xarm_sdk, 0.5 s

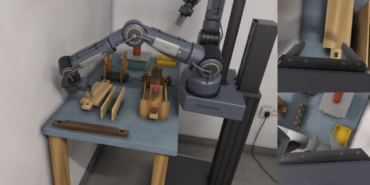R 267 -466 334, 38 22 -90, 50 -86 0, 36. L 641 254 76, 5 -53 -84, -100 -9 0, 110. Base. Camera 128 1218 647, 19 -87 -46, -97 -25 7
right.set_servo_cartesian([266.5, -465.8, 334.2, 179.9, -26.0, 30.2])
right.set_gripper_position(275)
left.set_servo_cartesian([640.7, 254.1, 76.1, 179.7, -32.4, -84.5])
left.set_gripper_position(850)
base.move(0.0, 0.0, 0.0)

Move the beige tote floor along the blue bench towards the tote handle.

right.set_servo_cartesian([266.5, -465.8, 334.1, 180.0, -25.9, 30.2])
left.set_servo_cartesian([612.4, 194.2, 76.4, 180.2, -32.5, -85.8])
